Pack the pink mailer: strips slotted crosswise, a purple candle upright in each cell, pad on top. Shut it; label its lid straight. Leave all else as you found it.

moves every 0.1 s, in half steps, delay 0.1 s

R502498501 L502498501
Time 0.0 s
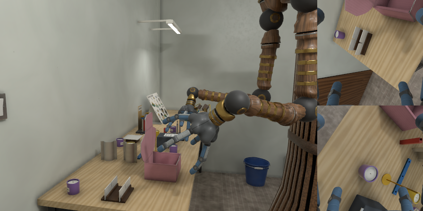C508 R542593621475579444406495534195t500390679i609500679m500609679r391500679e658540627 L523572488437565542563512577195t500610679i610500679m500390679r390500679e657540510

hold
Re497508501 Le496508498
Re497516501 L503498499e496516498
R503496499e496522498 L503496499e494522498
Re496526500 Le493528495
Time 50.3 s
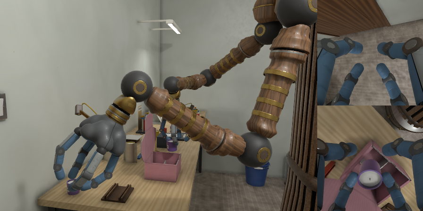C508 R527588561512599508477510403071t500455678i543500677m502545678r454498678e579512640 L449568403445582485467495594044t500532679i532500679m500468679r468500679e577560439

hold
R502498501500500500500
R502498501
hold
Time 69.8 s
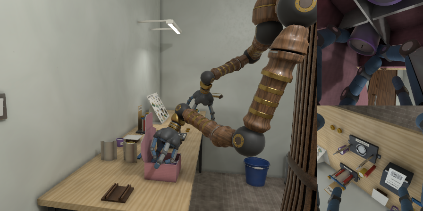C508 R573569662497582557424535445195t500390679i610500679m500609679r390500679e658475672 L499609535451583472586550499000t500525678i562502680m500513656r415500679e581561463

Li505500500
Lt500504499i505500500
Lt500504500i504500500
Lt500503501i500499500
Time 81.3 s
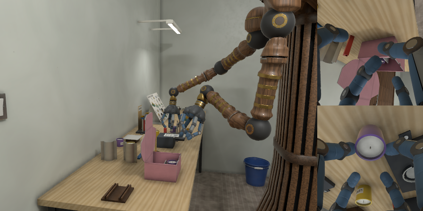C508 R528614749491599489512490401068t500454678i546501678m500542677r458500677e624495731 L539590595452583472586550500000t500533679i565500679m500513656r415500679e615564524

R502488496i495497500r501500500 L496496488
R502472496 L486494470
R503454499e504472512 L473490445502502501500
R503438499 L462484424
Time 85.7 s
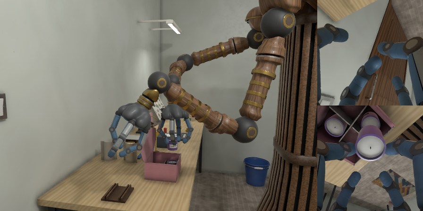C508 R524586545508599489596490474066t500454678i546501679m500540677r459500677e546488653 L464569468445582485583556499000t500533679i565500679m500513656r415500679e592560504

R482516428497492503500e491506418
R488510450498494504500e495502439
R492502473
R499500491
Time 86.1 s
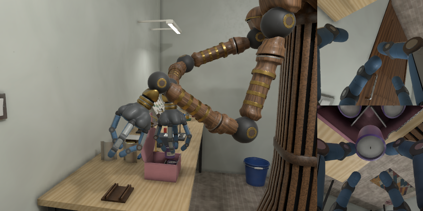C508 R521589530508599489597490479066t500454678i546501679m500540677r459500677e545491634 L464569468445582485583556499000t500533679i565500679m500513656r415500679e592560504

hold
hold
hold
hold
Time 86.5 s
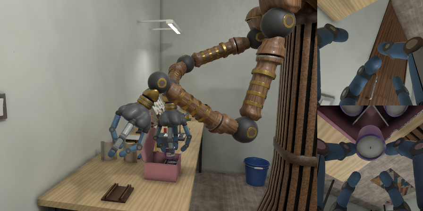C508 R520589530507599488597490479066t500454678i546501679m500540677r459500677e545491634 L464569469445582485583556499000t500533679i565500679m500513656r415500679e592560504

hold
R502498505 L503496503
hold
R503498503
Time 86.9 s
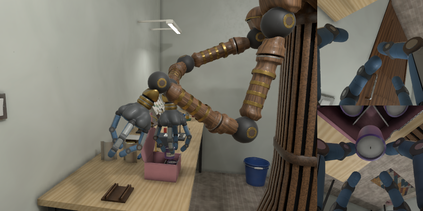C508 R520589530507599488597490479066t500454678i546501679m500540677r459500677e545491634 L464569469445582485583556499000t500533679i565500679m500513656r415500679e592560504

R504498502
hold
R504500502
R504514502
R504528502
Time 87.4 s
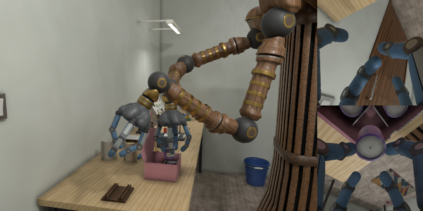C508 R520590530507599488597490479066t500454678i546501679m500540677r459500677e545492634 L464569469445582485583556499000t500533679i565500679m500513656r415500679e592560504

R504542502
R504548502
R503546503e508522486
R501538503e506516485
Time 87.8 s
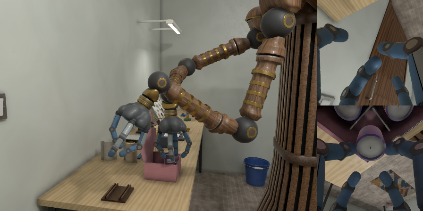C508 R521600530508599488597490479066t500454678i546501679m500540677r459500677e547497632 L464569469445582485583556499000t500533679i565500679m500513656r415500679e592560504

R502536501e507518483
R504534502
R503528503
R502522501
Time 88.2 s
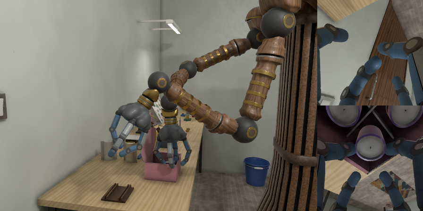C508 R521608530508599488597490479066t500454678i546501679m500540677r459500677e549501630 L464569469445582485583556499000t500533679i565500679m500513656r415500679e592560504

R502512501
hold
hold
hold
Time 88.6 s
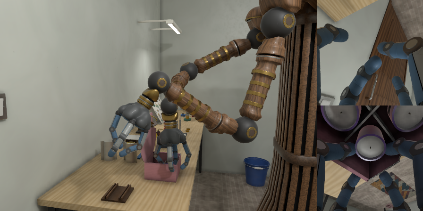C508 R520611530507599488597490479066t500454678i546501679m500540677r459500677e550502629 L464569469445582485583556499000t500533679i565500679m500513656r415500679e592560504

R504498502t500501500i497498499
Rt500499500i499500500
Ri501500500m500501500r499500500
Rt500499500i502500500m500502500r498500500
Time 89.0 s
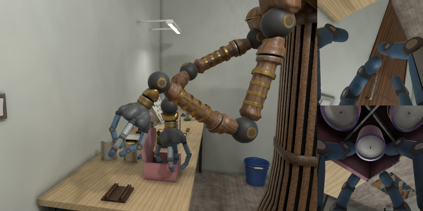C508 R521611530507599488597490479068t500453679i546502679m500540677r459500677e550502629 L464569469445582485583556499000t500533679i565500679m500513656r415500679e592560504

Rt500498500i503499500m500503500r497500500
R501498503t500495500i505499500m500509501r492500501
Rt500494500i506499500m500511501r490500501
Rr491500501
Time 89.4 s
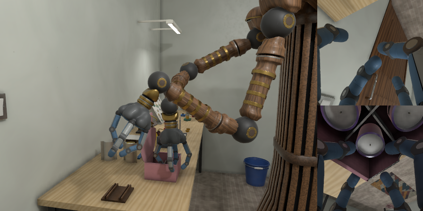C508 R520611530507599488597490479077t500449679i550501679m500546678r454500678e550502629 L464569469445582485583556499000t500533679i565500679m500513656r415500679e592560504

Ri503499500m500506501
hold
hold
Rr499500500
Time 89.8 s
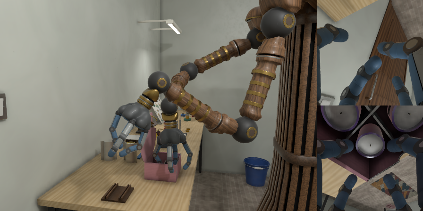C508 R520611531507599488597490479087t500446679i554500679m500553679r447500678e550502629 L464569469445582485583556499000t500533679i565500679m500513656r415500679e592560504

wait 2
R502490501
R502476501
R504462502
R504454502e489476506
R504446502e487470505
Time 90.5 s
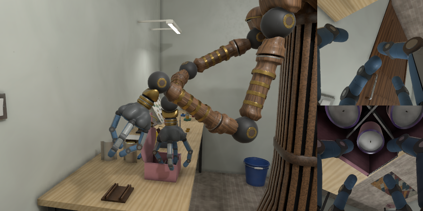C508 R520605530507599488597491479087t500446679i554500679m500553679r447500678e548498632 L464569469445582485583556499000t500533679i565500679m500513656r415500679e592560504

R502442501e488470508
R502448501
R502460501
R502474501
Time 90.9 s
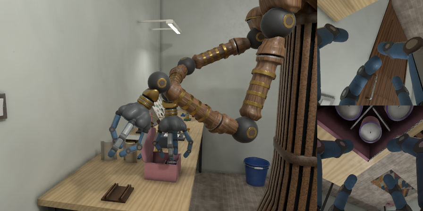C508 R520594530507599488597491479087t500446679i554500679m500553679r446500678e546493634 L464569469445582485583556499000t500533679i565500679m500513656r415500679e592560504

hold
hold
hold
Rt500502501i504500501m500499501r496500501
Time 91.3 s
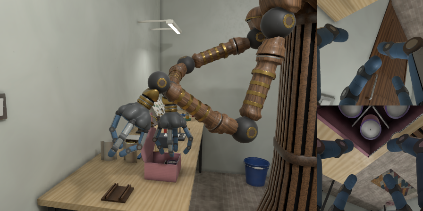C508 R520592530507599488597490479087t500446679i554500679m500553679r446500678e546492634 L464569469445582485583556499000t500533679i565500679m500513656r415500679e592560504

hold
Rt500502501
Rt500502500i504500500m500498500r496500500
Rt500502500i504500500r497500500
Rt500502500m500498500r497500500
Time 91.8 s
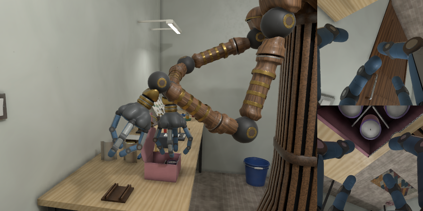C508 R520592530507599488597490479083t500449680i559500680m500552680r441500679e546492634 L464569469445582485583556499000t500533679i565500679m500513656r415500679e592560504

Rt500502500i504500500m500498500r497500500
Rt500502500i504500500m500498500r497500500
Rt500502500m500498500r497500500
Rt500502500i504500500m500498500r497500500
Rt500502500i504500500m500498500r497500500
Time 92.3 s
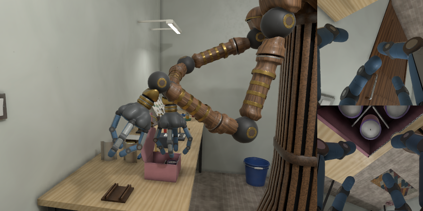C508 R520592530507599488597490479078t500452680i564500680m500549680r438500679e546492634 L464569469445582485583556499000t500533679i565500679m500513656r415500679e592560504

Rt500502500i504500500m500498500r497500500
R505496504t500502500i504500500m500498500r497500500
R510486517t500502500i504500500m500498500r497500500
R517472533501500503500t500502500i504500500m500498500r497500500
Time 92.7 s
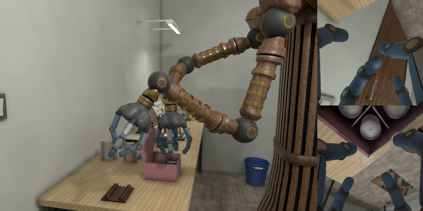C508 R521592531507599488597490479073t500455679i568500680m500547680r435500679e545492636 L464569469445582485583556499000t500533679i565500679m500513656r415500679e592560504

R526456552502498505500t500502500i504500500m500497500r497500500e495470554
R533446568503496508500t500502500i504500500r497500500
R531442578505496509500t500502500i504500500m500497500
R526444584506496507500t500503500i504500500m500497499
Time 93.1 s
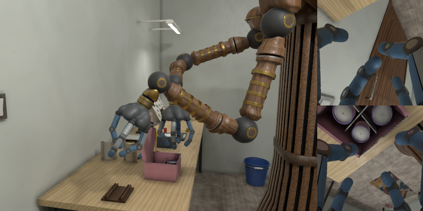C508 R526582543502599490598496480068t500457679i573500680m500544680r431500679e545484651 L464569469445582485583556499000t500533679i565500679m500513656r415500679e592560504

R517446589507496509500i504500500m500497499e507454577
R510452595507494509500t500503500i504500500m500497499e510448576
R499458597509494510500i504500500
R489466599509494510500t500503500i504500500
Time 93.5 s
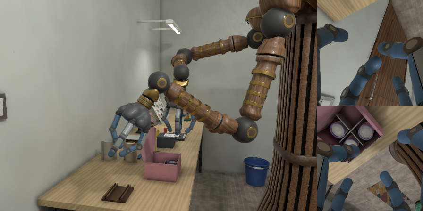C508 R528571563495600494599504484061t500460679i577500680m500541679r431500679e547474669 L464569469445582485583556499000t500533679i565500679m500513656r415500679e592561504

R478474599508494512500i504500500
R472482599508494512500t500503500i504500500
R462490597510494513500e524466556
R455498594510496513500t500503500i503500499e523466549
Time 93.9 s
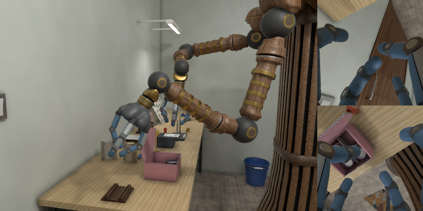C508 R522566584485599499598514489057t500463679i581500680m500541679r431500679e553467684 L464569469445582485583556499000t500533679i565500679m500513656r415500679e592560504

R451502588508496512500
R446506588510496513500t500503500i502500499 L504498502
R443510585510496513500
R439514583508494512500t500503500i501500500
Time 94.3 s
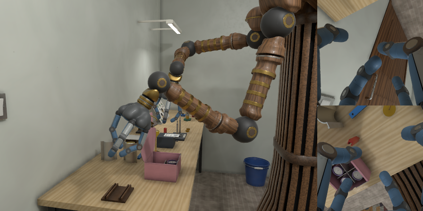C508 R511567601477597504597523493055t500466679i584500679m500541679r431500679e557463692 L464569469445582485583556499000t500533679i565500679m500513656r415500679e592560504

R438516581508494512500
R437518578508496512500t500503500e514498519
R434520575508496512500e507498509
R433522574509496510500t500503500
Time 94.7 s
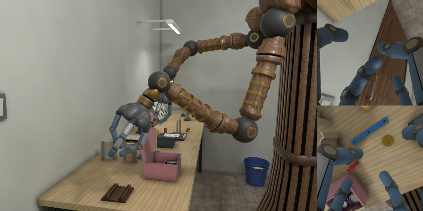C508 R494572621468594509595532499051t500470679i585500679m500541679r431500679e561462698 L464569469445582485583556499000t500533679i565500679m500513656r415500679e592561504

R433524572507496509500
R432524569506496511500t500503500
R432526569508496512500
R432528569508496512500t500503500
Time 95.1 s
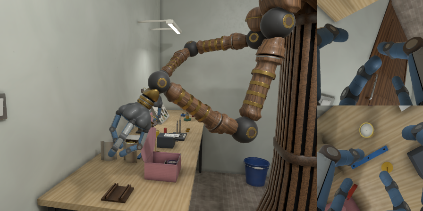C508 R480576634462592513593538503049t500472680i585500679m500540679r431500679e563463700 L464569469445582485583556499000t500533679i565500679m500513656r415500679e592561504

R431528567506498511500e494520489
R429528566507498509500t500503500
R428530563507496509500
R429530561507496509500t500503500
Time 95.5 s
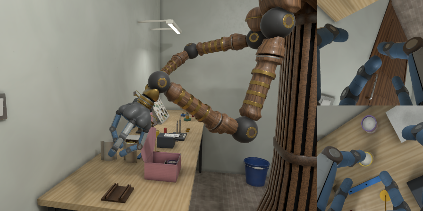C508 R462584651455588517589544508045t500476680i585500679m500540679r431500679e561469697 L464569469445582485583556499000t500533679i565500679m500513656r415500679e592560504

R433528561507498509500
R438526555507498509500t500503500
R455520540505498509500t500503499
R472512525504498506500t500503499
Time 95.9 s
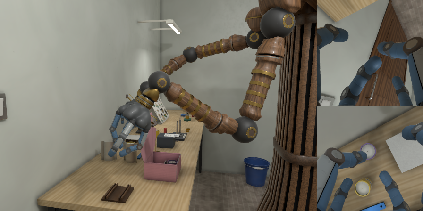C508 R447590664450584520587548513042t500479680i585500679m500540679r431500679e560475692 L464569469445582484583556499000t500533679i565500679m500513656r415500679e592560504

R486504512t500504499
hold
R503500497499500502500t500503499
Rt500504498
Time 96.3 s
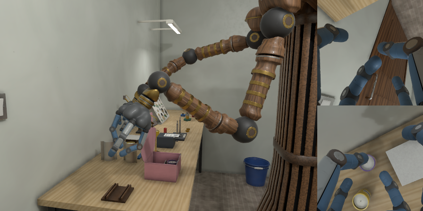C508 R443591666448583521586550514038t500483679i585500679m500540679r431500679e559476692 L464569469445582485583556499000t500533679i565500679m500513656r415500679e592560504

Rt500504498
Rt500504499
Rt500503499
Rt500503499
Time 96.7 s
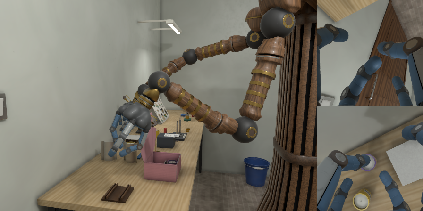C508 R443591666448583521585550514033t500488677i585500679m500540679r431500679e559477692 L464569469445582485583556499000t500533679i565500679m500513656r415500679e592560504

Rt500504498
Rt500504498
Rt500504498
Rt500504498
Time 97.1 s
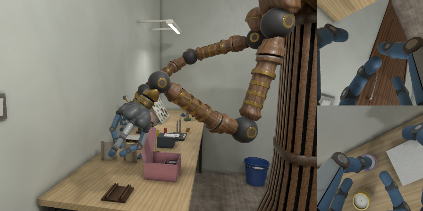C508 R443591666448583521585550514028t500492674i585500679m500540679r431500679e559477692 L464569469445582485583556499000t500533679i565500679m500513656r415500679e592560504

hold
Rt500503498
Rt500503499
Rt500503498
Rt500505496
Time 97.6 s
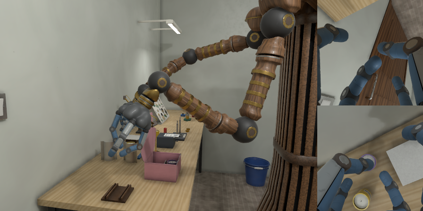C508 R443591666448583521585550514024t500497673i585500679m500540679r431500679e559477692 L464569469445582485583556499000t500533679i565500679m500513656r415500679e592560504

Rt500504497
Rt500504497
Rt500504497
Rt500504497
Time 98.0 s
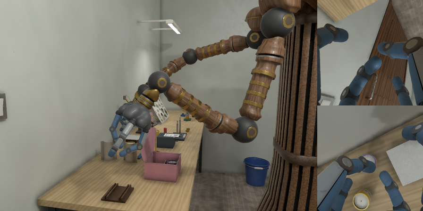C508 R443591666448583521585550514019t500501669i585500679m500540679r431500679e559477692 L464569469445582485583556499000t500533679i565500679m500513656r415500679e592560504

Rt500504497
Rt500504497
R502500501t500504497
R495512502t500504497
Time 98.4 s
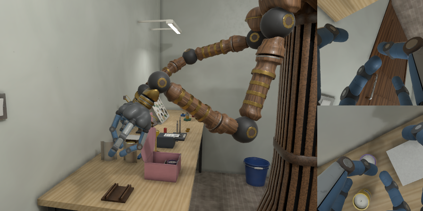C508 R443591666448583521585550514014t500507665i585500679m500540679r431500679e559477691 L464569469445582485583556499000t500533679i565500679m500513656r415500679e592560504

R487526505t500504497
R480538507
R475546507t500501499
R480548507e483542447
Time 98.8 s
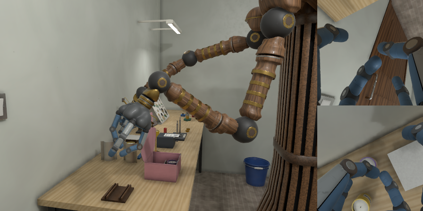C508 R440598667448583521586550514009t500511662i585500679m500540679r431500679e557484685 L464569469445582484583556499000t500533679i565500679m500513656r415500679e592560504

R485544505
R492536503
R500534500t500500499
R501526503t500501499
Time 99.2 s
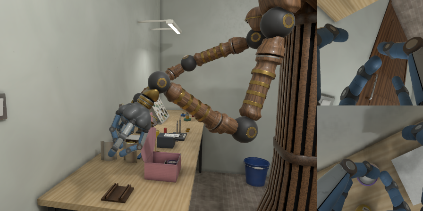C508 R436608668448583521586550513010t500511661i585500679m500540679r431500679e556491677 L464569469445582485583556499000t500533679i565500679m500513656r415500679e592560504

R504524500
R504512502t500501499
Rt500501499
Rt500501499
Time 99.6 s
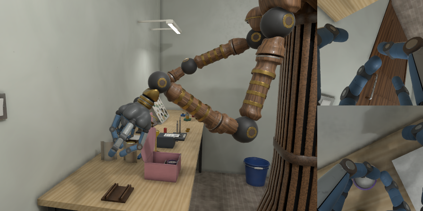C508 R436612668448583521585550514008t500513660i585500679m500540679r431500679e556493675 L464569469445582485583556499000t500533679i565500679m500513656r415500679e592560504

Rt500501499
Rt500501499
Rt500501499
Rt500501499
R505496498t500499500
Rt500498501
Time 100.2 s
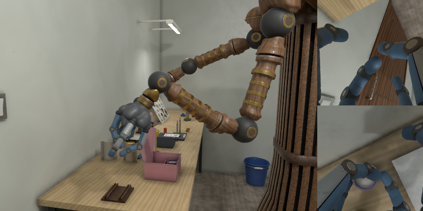C508 R436612668448583521585550514007t500514658i585500679m500540679r431500679e556493675 L464569469445582485583556499000t500533679i565500679m500513656r415500679e592560504

hold
Rt500499500
Rt500501499
Rm500498500r504500500
Rt500501499
Rt500501499
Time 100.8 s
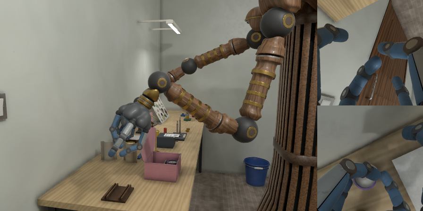C508 R436612668448583521585550514007t500513658i585500679m500540679r432500679e556493675 L464569469445582485583556499000t500533679i565500679m500513656r415500679e592560504

Rm500498500r504500500
Rt500501499r504500500
Rt500501499
Rt500501499m500498500r504500500
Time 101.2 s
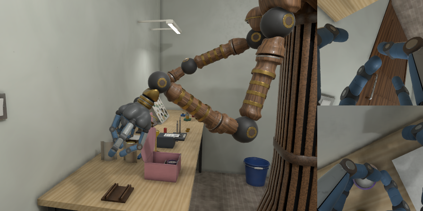C508 R436612668448583521585550514003t500515656i585500679m500537679r437500679e556493675 L464569469445582485583556499000t500533679i565500679m500513656r415500679e592560504

Rt500501499
Rt500501499r503500500
Rm500498500r503500499
Rt500499501r504500499
Rt500498501
